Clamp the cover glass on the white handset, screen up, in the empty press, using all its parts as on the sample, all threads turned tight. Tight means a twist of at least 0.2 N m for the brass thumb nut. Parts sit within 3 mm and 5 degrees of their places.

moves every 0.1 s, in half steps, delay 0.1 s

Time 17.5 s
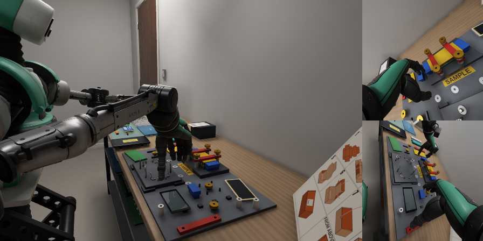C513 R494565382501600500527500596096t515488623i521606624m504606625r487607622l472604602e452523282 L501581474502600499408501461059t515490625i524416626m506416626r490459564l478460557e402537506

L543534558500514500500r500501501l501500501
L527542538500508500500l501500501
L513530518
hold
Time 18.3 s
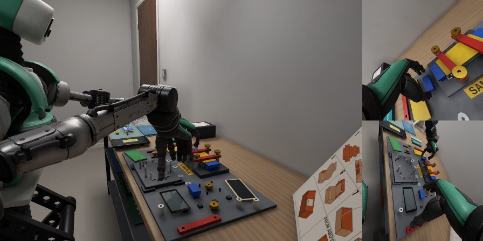C513 R494565382501600500527500596096t515488623i521606624m504606625r487607622l472604602e452523282 L509588485501600499405501469059t515490625i524416626m506416626r490460566l479460559e404539504

L500526500t500498500i500501500m500503500
L500528500t500496500i500504500m500505500e500504500
L500520500t500496500m500505500
L500510500t500496500i500504500m500505500
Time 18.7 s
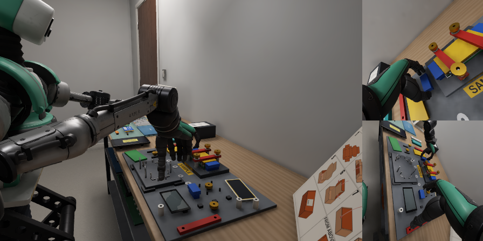C513 R494565382500600500527500596096t515488623i521606624m504606625r487607622l472604602e452523282 L510593485501600499405501470053t515488625i524418626m506420626r490460566l479460559e404540504

L500504500t500496500i500505500m500506500
Lt500496500i500506500m500506500
Lt500501500i500506500m500500499
Lt500499499i499502499m500502499
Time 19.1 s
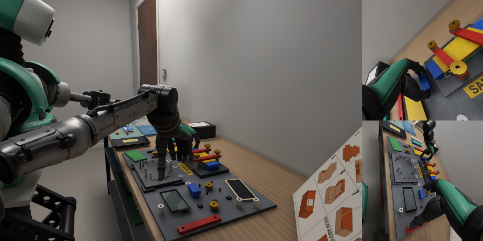C513 R494565382501600500527500596096t515488623i521606624m504606625r487607622l472604602e452523282 L510594485501600499405501470047t515486625i524424626m506424626r490460566l479460559e404540504

Lt501493499i499503499m500504499r500500499
Lt501485498i499505499m500507499r500500497l500500497
Lt501483498i499507499m500507498
L497494499m500507498r500500497l501500497
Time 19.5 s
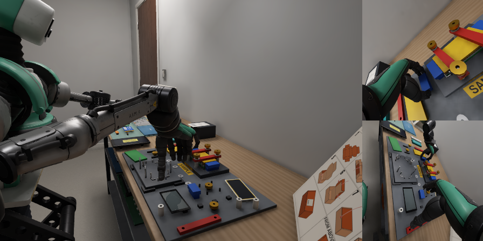C513 R494565382501600500527500596096t515488623i521606624m504606625r487607622l472604602e452523282 L510594485501600499405501470046t515485624i524424625m506425625r490460564l479460558e404540504

L491472493i500508499m500508498r500500497l501499498
L482450485l501499498
L457450467500496500500r500500497l500500498
L433466449500494500500l500500498
